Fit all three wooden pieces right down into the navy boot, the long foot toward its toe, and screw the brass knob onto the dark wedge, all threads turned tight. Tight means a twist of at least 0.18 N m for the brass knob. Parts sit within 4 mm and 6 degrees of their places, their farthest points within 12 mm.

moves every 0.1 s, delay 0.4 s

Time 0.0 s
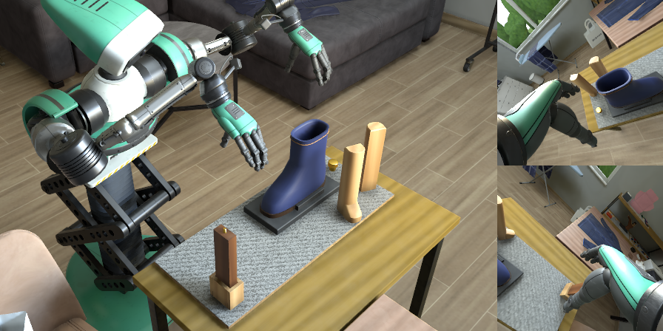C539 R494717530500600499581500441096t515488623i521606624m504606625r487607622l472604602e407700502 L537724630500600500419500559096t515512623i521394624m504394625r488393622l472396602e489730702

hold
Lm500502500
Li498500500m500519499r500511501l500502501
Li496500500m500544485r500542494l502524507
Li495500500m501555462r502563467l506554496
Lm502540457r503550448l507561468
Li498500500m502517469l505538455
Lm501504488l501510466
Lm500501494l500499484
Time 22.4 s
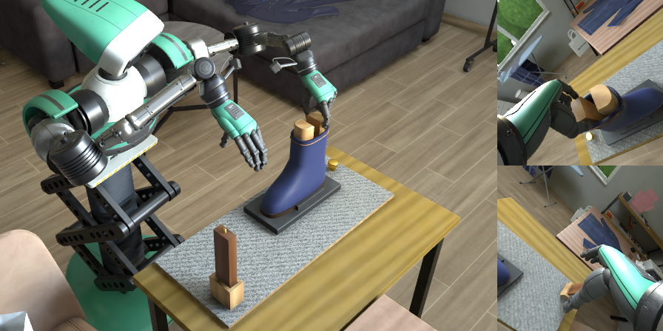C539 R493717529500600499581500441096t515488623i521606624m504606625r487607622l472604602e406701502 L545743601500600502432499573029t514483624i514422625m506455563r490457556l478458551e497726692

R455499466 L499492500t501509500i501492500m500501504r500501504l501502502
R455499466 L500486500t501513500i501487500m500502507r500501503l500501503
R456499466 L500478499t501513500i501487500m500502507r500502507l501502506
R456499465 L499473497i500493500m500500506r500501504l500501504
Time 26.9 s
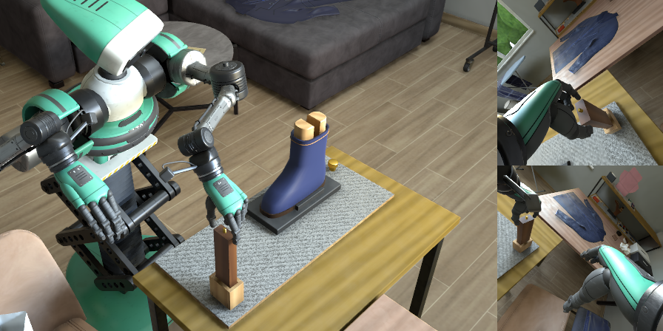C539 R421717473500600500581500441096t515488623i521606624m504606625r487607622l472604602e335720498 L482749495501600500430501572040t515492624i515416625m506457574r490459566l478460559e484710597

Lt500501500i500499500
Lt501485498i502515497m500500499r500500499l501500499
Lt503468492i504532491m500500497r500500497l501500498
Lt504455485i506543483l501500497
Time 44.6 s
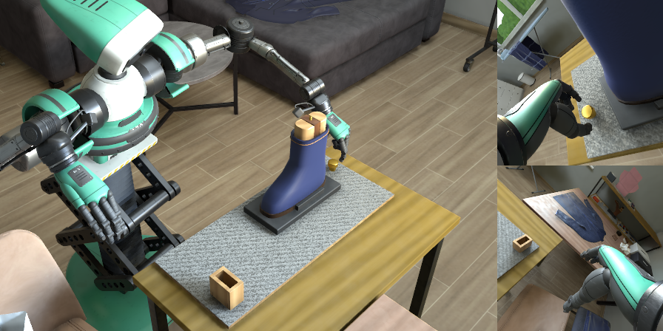C539 R421717473500600500581500441096t515488623i521606624m504606625r487607622l472604602e335720498 L564794624500600500423500564033t515487625i515422625m506457575r490460566l479461560e489729702

L500501500t500495500i500504500
Lt500495500i500504500
Lt500495500i500504500
Lt500495500i500499500
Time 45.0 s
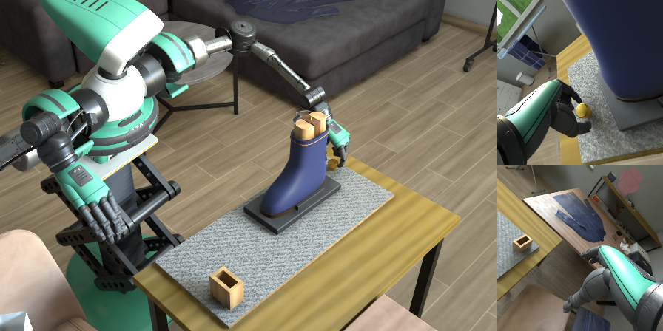C539 R421717473500600500581500441096t515488623i521606624m504606625r487607622l472604602e335720498 L564801624500600500423500564026t515483625i515427625m506457574r490460566l479461560e490730701

Lt500495500
Lt500495499i500505499
Lt501490497i501513497m500500497r500500497l500500497
Lt501492498i501511498l501500497
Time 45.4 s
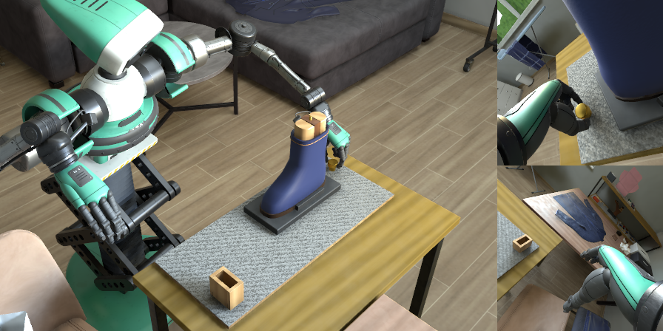C539 R421717473500600500581500441096t515488623i521606624m504606625r487607622l472604602e335720498 L564801624500600500423500564018t515478625i515431625m506457574r490460566l479461560e490730700

Lt500491498i501510498m500500497r500500497
Lt500490498m500500497r500500497l501499498
Lt500489498i501510498m500500497l501500498
Li501511498m500500497r500500497l500500498
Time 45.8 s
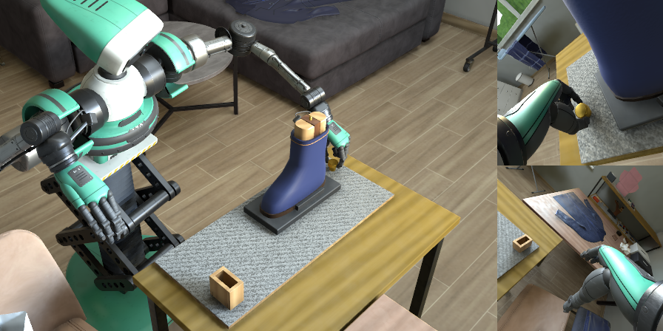C539 R421717473500600500581500441096t515488623i521606624m504606625r487607622l472604602e335720498 L564801624500600500423500564015t515475624i515431625m506457574r490460565l478461559e490730700

Lt501488497m500500497r500500497l500500498
L500496500m500500497l500500498
L500489500i502512497m500500497r500499497l500499498
L500477500t501488497m500500497l500499498
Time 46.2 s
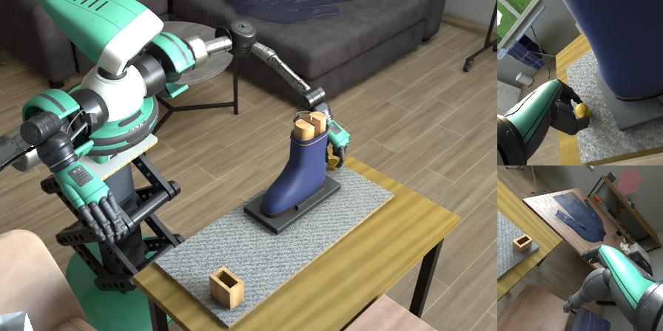C539 R421717473500600500581500441096t515488623i521606624m504606625r487607622l472604602e335720498 L564801624500600500423500564015t515475624i515432625m506457569r490460561l479460556e490730700

L500464499t501487497i502513496m500499498
L499452499t501486496i502514496m500499498r500499499l500499499
L499446499t502484495i502516495m500499499l500499499
L499445498t502481495i503518495r499498499
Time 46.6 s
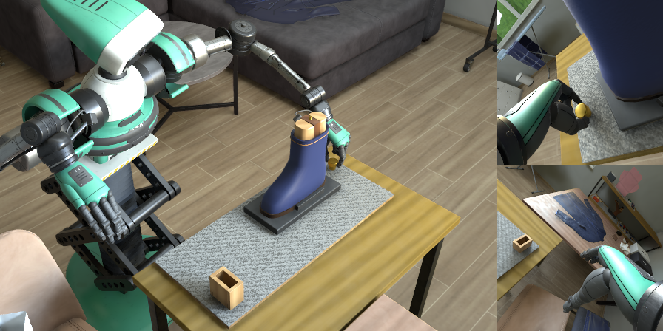C539 R421717473500600500581500441096t515488623i521606624m504606625r487607622l472604602e335720498 L564799624500600500423500564015t515474624i515432626m506457566r490460558l479460553e490730701

L499447498500500501500t502480494i503520494
L499452498500497501500t502479494
L499459497500491501500
L498464497500486500500
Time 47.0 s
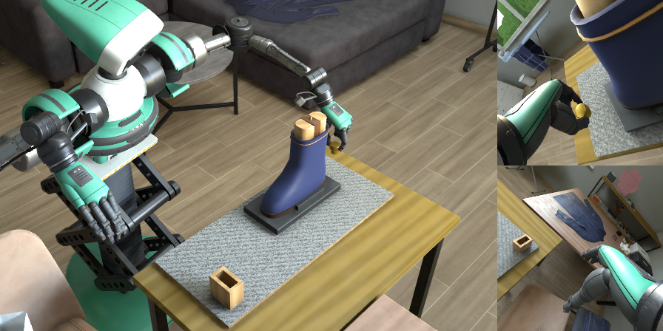C539 R421717473500600500581500441096t515488623i521606624m504606625r487607622l472604602e335720498 L564780624500600500423500564015t515474624i515432625m506455563r490459557l478458551e488727703

L497467497500483500500
L496468495500482500500
L495468494500481501500
L494469493501481501500e513491485
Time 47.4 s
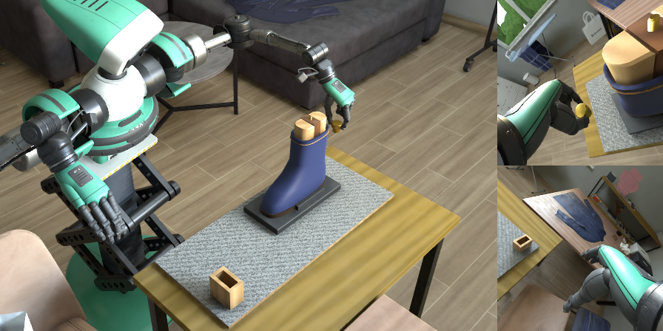C539 R421717473500600500581500441096t515488623i521606624m504606625r487607622l472604602e335720498 L564760623500600500420500559015t515474624i516432625m506455563r490458556l478458551e489725702

L493469491501481500500e512491484
L491470489501481500500
L489473487500481501500
L487475484500481500500
